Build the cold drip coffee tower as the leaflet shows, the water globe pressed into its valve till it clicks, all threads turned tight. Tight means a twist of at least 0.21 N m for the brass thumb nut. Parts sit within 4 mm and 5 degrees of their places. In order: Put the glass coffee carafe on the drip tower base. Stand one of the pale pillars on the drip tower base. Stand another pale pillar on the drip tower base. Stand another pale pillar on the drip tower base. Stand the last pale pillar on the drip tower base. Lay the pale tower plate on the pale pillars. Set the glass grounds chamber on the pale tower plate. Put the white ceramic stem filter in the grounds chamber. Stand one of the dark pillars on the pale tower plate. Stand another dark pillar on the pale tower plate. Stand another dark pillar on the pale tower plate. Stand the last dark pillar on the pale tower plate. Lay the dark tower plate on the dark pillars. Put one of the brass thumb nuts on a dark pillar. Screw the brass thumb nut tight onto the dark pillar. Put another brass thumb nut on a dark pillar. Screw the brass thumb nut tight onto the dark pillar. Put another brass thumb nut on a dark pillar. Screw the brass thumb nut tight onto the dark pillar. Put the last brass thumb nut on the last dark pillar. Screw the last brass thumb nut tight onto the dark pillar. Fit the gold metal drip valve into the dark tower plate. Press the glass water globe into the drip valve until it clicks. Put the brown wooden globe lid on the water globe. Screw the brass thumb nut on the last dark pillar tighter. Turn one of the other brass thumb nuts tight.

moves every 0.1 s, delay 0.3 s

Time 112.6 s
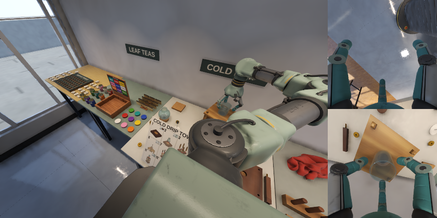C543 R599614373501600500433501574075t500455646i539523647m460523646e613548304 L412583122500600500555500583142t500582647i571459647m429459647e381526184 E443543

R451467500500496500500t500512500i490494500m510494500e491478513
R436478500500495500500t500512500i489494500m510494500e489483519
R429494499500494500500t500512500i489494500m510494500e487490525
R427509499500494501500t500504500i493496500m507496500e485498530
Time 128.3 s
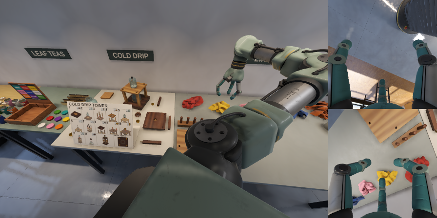C543 R592595375499599488468512594060t500462646i533519646m467519647e601535315 L411582122500600500555500583142t500582647i571459647m429459647e377526183 E443543

hold
hold
hold
hold
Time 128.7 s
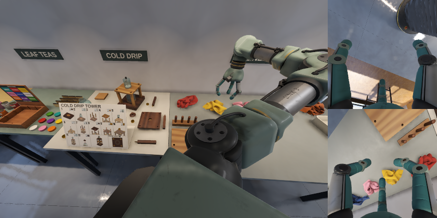C543 R592595375500599488468512594060t500462646i533519646m467519647e606535313 L411583122500600500555500583142t500582647i571459647m429459647e381527185 E443543

hold
hold
hold
R485503505499496500500
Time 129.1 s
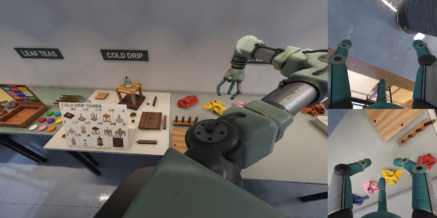C543 R594595375500599487469512594060t500462646i533519646m467519647e607535313 L412582122500600500555500583142t500582647i571459647m429459647e381526184 E443543

R471508511497492499500
R454516517496488499500
R443522521496487499500e475514543
R437527524498492497500e472517544
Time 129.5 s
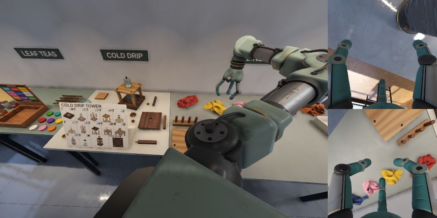C543 R591595376500599487467512594060t500462646i533519646m467519647e607535314 L412583122500600500555500583142t500582647i571459647m429459647e381526185 E443543

R434530525502499495500e470518543
R435532524506506493500e468519542
R435533523509509492500e467522539
R436534522511511493500
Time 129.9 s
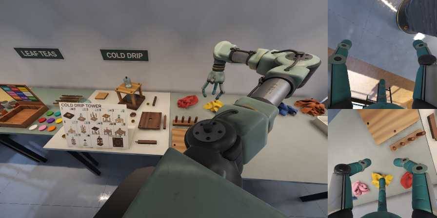C543 R573603383504598483456517588060t500462646i533519646m467519647e599539326 L412582122500600500555500583142t500582647i571459647m429459647e381526184 E443543

R436535522512513494500
R437537522514514496500 L501499498
R437538522515514497500
R438538522516514499500
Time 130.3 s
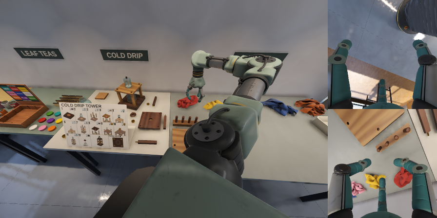C543 R553614391512599491467512594060t500462646i533519646m467519647e589545339 L412583122500600500555500583142t500582647i571459647m429459647e381526184 E443543

R438539522516514501500
R440540521517514503500
R441542520516514505500
R442544519516513508500
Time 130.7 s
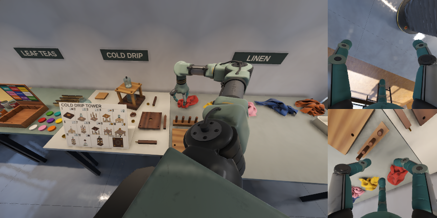C543 R533627399515599505482498598060t500462646i533519646m467519647e577553349 L412582122500600500555500583142t500582647i571459647m429459647e382526184 E443543

R445545518514512510500
R454543514509508511500
R466537510504504511500
R480524506
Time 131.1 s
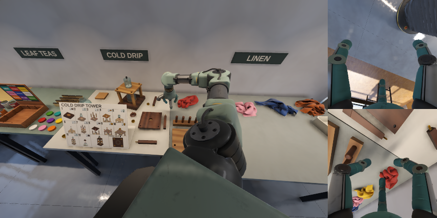C543 R513641407512597520499480598060t500462646i533519646m467519647e564564356 L412582122500600500555500583142t500582647i571459647m429459647e382526184 E443543

hold
R497503500
hold
hold
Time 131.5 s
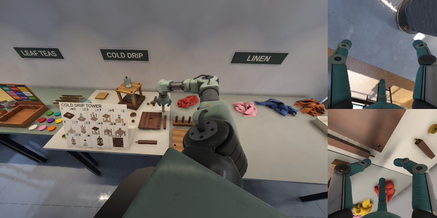C543 R502653410503597524506476597060t500462646i533519646m467519647e555572358 L413582122500600500555500583142t500582647i571459647m429459647e382526183 E443543

hold
R501509499500500501500
R502519499
R502524499e491508501
R502523499
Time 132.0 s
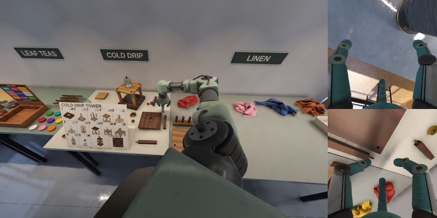C543 R502653411502597525506475597060t500462646i533519646m467519647e555573358 L413582122500600500555500583142t500582647i571459647m429459647e382526184 E443543

R501518499
R501515499
R501512499
R501508499
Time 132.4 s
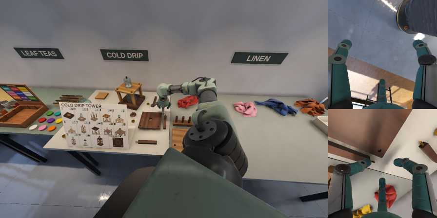C543 R502660411501597524507476597060t500462646i533519646m467519647e553575358 L413582122500600500555500583142t500582647i571459647m429459647e382526184 E443543

R504505499
R507502498
R511500498
R514498498
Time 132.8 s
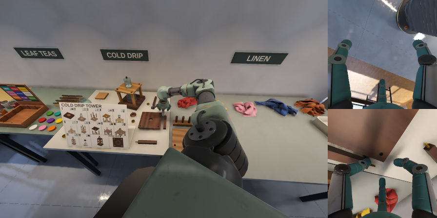C543 R502665411501597524506476597060t500462646i533519646m467519647e552577358 L413583122500600500555500583142t500582647i571459647m429459647e382526183 E443543

R514498499t500499501
R513498499
hold
hold
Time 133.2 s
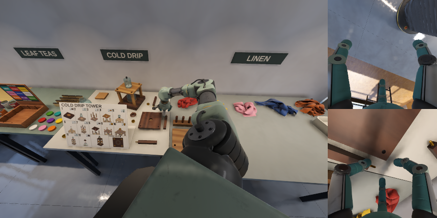C543 R505666411501597524506476597059t500463646i533519646m467519647e553576357 L413583122500600500555500583142t500582647i571459647m429459647e382526183 E443543

hold
hold
hold
hold
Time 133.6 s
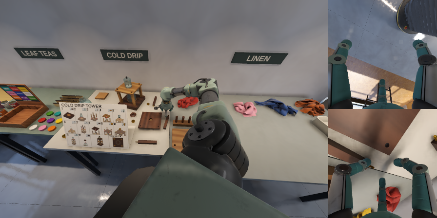C543 R508666410501597524506476597060t500462647i533519646m467519647e555575357 L413583122500600500555500583142t500582647i571459647m429459647e382526184 E443543

R502499499
hold
hold
R501499500t500500499
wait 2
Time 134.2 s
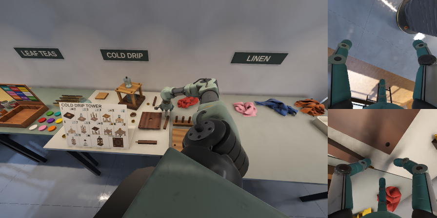C543 R508666410501597524506476597060t500462647i533519646m467519647e556575357 L413583122500600500555500583142t500582647i571459647m429459647e382526184 E443543

hold
R500493499t500500501
R499488498
R499479499
R498471499t500504500i497498500m504498500
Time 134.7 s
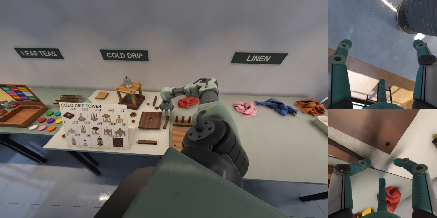C543 R508666411501597524506476597060t500462646i533519646m467519647e556575357 L413583122500600500555500583142t500582647i571459647m429459647e382526183 E443543

R495459501499500500500t500511500i491494500m509495500
R493450502497502501500t500504499i496497499m505498499
R493444499492504501500t500503500i498499500m502499500
R495445496487507502500t500501500i499500500m501500500
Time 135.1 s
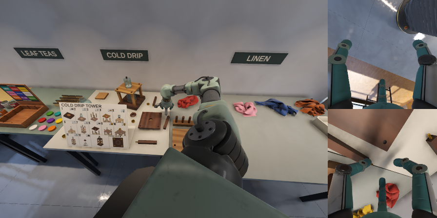C543 R508660411501597524506476597057t500464647i532518646m469518647e557573357 L413583122500600500555500583142t500582647i571459647m429459647e382526183 E443543

R498454493484508502500t500506499i495497499m505497499
R500467491485508502500t500503500i498499500m502498500
R501481492489506502500t500501500m501499500
Rt500503499i496498499m504498499
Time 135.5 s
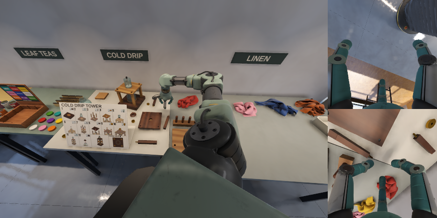C543 R506643410501599515512485598046t500470647i527516646m473516646e558568357 L413583122500600500555500583142t500582647i571459647m429459647e382526184 E443543

Rt500501500i498499500m501500500
Rt500502499i497499499m503499499
Rt500499501i500500501m499500501
R500498499t500502500i498499500m503498500
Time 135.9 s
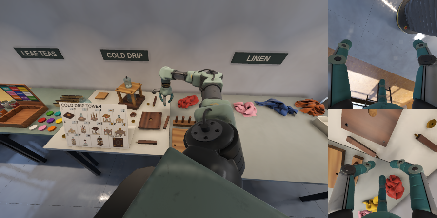C543 R506637408499600504518496598038t500473646i524514646m477513646e557566358 L413583122500600500555500583142t500582647i571459647m429459647e382526183 E443543

Rt500504499i495497498m506497498 B503501498
Rt500499500i501500500m499501500 B512506492
Ri502501501 B525512484
Rt500497501m496502502 B536517477
B543520472
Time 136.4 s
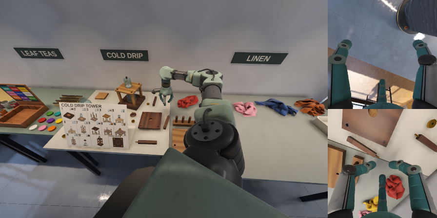C543 R505637408499600503518497598033t500475646i521512646m479512646e556566358 L412582122500600500555500583142t500582647i571459647m429459647e381526184 E443543

B545521471
B542519473
B535516478
B524511484
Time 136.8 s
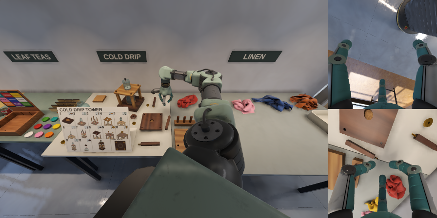C543 R504637408499600503518497598038t500473646i523513646m477514647e555566359 L412583122500600500555500583142t500582647i571459647m429459647e380526184 E443543

B511505492
B506500496
B512499495
B524499489
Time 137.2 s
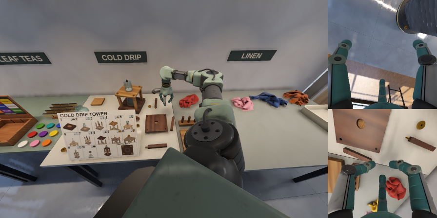C543 R507637408500600503518497598038t500473646i523513646m477514647e560566357 L414583121501600500555500583142t500582647i571459647m429459647e384525182 E443543

B536499484
B544499481
B548499480
B549498479
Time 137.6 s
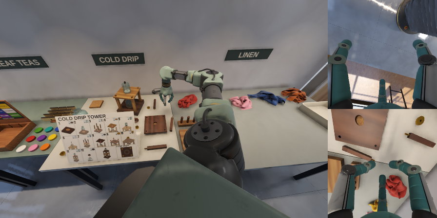C543 R504636409499600504518496598038t500473646i523513646m477514647e553566360 L412582122499600500555500584142t500582647i571459647m429459647e378526185 E443543

B548498479
B543498480
B536499483
B527499487
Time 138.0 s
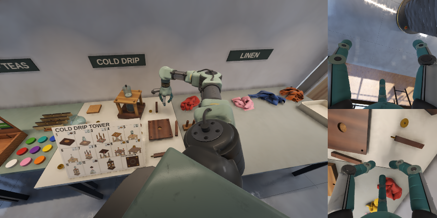C543 R506637408500600503518497598038t500473646i523513646m477514647e558566358 L412583122501600499555500583142t500582647i571459647m429459647e383526184 E443543

B517500492
B507500497
hold
hold
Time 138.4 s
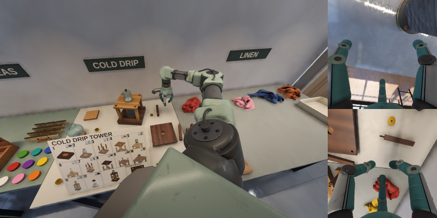C543 R506637408500600503518497598038t500473646i523513646m477514647e558566357 L413582121500600499555500583142t500582647i571459647m429459647e383525182 E443543

hold
hold
hold
hold
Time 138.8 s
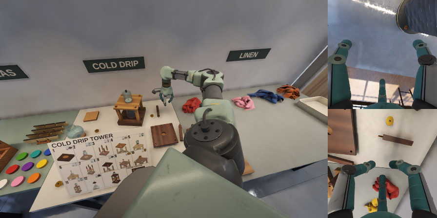C543 R506636408499600504518497598038t500473646i523513646m477514647e557566358 L413583121500600500555500583142t500582647i571459647m429459647e382525183 E443543

hold
hold
hold
hold
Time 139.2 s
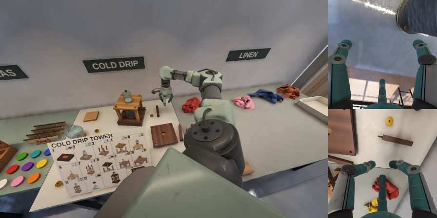C543 R505637408500600503518497598038t500473646i523513646m477514647e557566358 L412583122500600500555500583142t500582647i571459647m429459647e382526183 E443543

hold
hold
R502498500500501499500
R510495502497503496500
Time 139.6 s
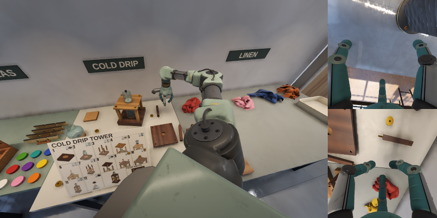C543 R506637408499600503518497598038t500473646i523513646m477514647e556566358 L413583122500600500555500583142t500582647i571459647m429459647e382526184 E443543

R520494503492505493500
R527500491485502493500
R531509475478496496500
R532519460474491500500
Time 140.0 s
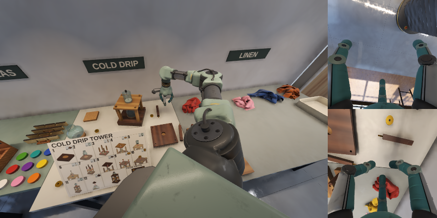C543 R506637408501600503519497598038t500473646i523513646m477514647e556566358 L413583122500600500555500583142t500582647i571459647m429459647e382526183 E443543

R533524452472489504500
R531528449473489507500
R530532449474490509500
R529536450477492510500
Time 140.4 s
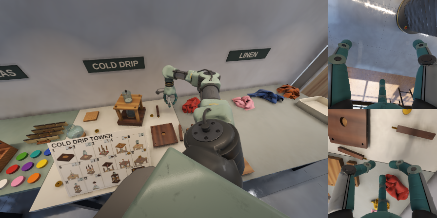C543 R516639402507598482518516597038t500473646i523513646m477514647e555567358 L413583122500600500555500583142t500582647i571459647m429459647e382526183 E443543

R529538454480494509500
R526537462485497505500
R522532472491500501500
R515522483495501499500
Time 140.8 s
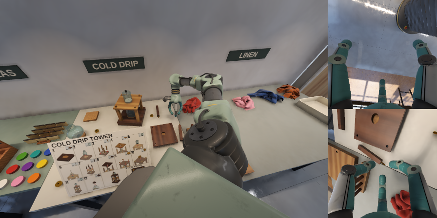C543 R525649385502589455504545589038t500473646i523513646m477514647e559570357 L413583122500600500555500583142t500582647i571459647m429459647e382526183 E443543

hold
hold
hold
hold
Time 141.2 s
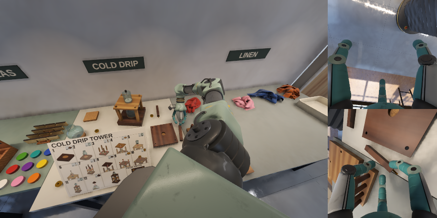C543 R532660375500582443500557582038t500473646i523513646m477514647e561575355 L412583122500600500555500583142t500582647i571459647m429459647e382526184 E443543

hold
hold
hold
R499498499
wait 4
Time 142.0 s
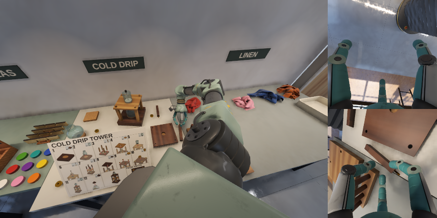C543 R533661374500582443501557582038t500473646i523513646m477514647e560575355 L412583122500600500555500583142t500582647i571459647m429459647e382526184 E443543

R500509498
R501518498
R501519498
R501513499
R501510499501500501500
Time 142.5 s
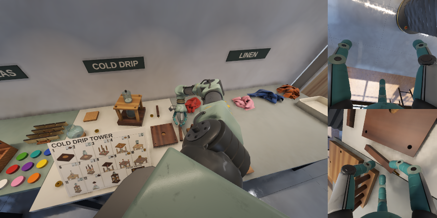C543 R533662374500582443501557582038t500473646i523513646m477514647e560576355 L412583122500600500555500583142t500582647i571459647m429459647e382526184 E443543

R501509499
R501509498
R500508498
hold
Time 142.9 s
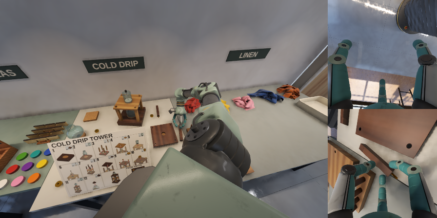C543 R533668374500582443501557582038t500473646i523513646m477514647e558580355 L412583122500600500555500583142t500582647i571459647m429459647e382526184 E443543

hold
hold
Rt500504500i497499500m504499500
Rt500512500i490495500m510495500
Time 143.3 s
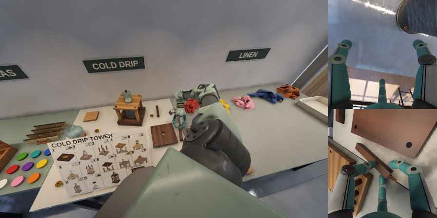C543 R533671374499582443500557582037t500473646i523513646m477513647e557582355 L412583122500600500555500583142t500582647i571459647m429459647e382526184 E443543

Rm510495500
Rt500502499i496498499m504498499
Rt500502498i496498497m507497496
hold
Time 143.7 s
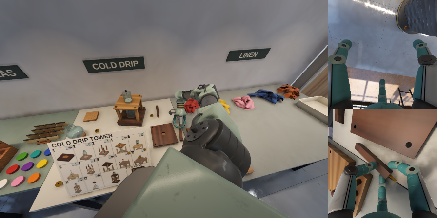C543 R533671374499582443500557582026t500480647i518511647m481510647e557582355 L412583122500600500555500583142t500582647i571459647m429459647e382526184 E443543

Rt500507498i492496497m508496497
Rt500507498i491495497m508496497
Rt500507498i490495496m509495497
Ri489495495m510495496
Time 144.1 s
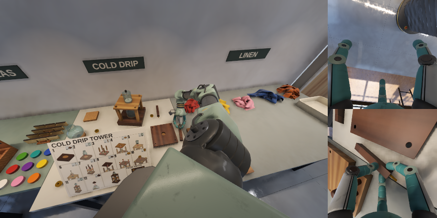C543 R533671374499582443500557582021t500481646i516509646m484509646e557582355 L412583122500600500555500583142t500582647i571459647m429459647e382526184 E443543

Rt500506497i488495494m511495495
Rt500507497i487494494m512494494
Ri486494493m514494493
R501498499t500507497i485493492m515494492
R501495499t500507497
R500489499
R500483499t500503499i488497495m511497495
R500476499t500502500
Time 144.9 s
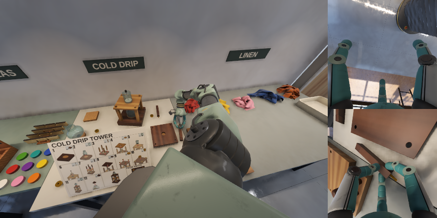C543 R533671374499582443500557582017t500485645i515507646m484507646e557582355 L412583122500600500555500583142t500582647i571459647m429459647e382526184 E443543

R500470499t501500500m512498495
R500461506501500500500i487498494
R499450517503498501500
R499441529505497501500t500502499i490497496m511496495
